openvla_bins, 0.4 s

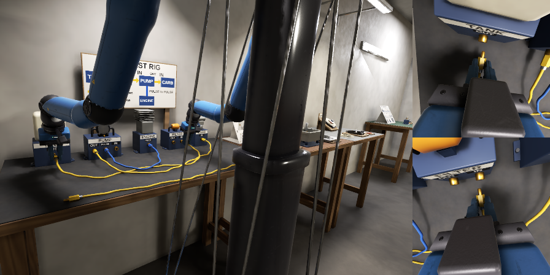R -112 26 1245, -26 85 46, 80 -8 60, 17. L -597 76 878, -27 84 46, 79 -8 60, 17. Base. Camera 1206, 6 -98 -21

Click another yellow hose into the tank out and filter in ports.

125 126 140 128 128 128 0 118 126 135 128 128 128 0 128 128 128
